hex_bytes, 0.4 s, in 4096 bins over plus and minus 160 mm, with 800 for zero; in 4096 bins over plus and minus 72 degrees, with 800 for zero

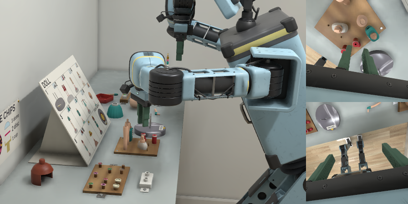R 117 380 1888, 0 100 0, 11 0 99, 110. L -13 575 1651, 1 100 0, -47 0 88, 25. Base. Camera 657, 1 29 96, 100 -4 0

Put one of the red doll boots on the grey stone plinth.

80080080080080080000080F7CC89F7FF8017F9C54800800800
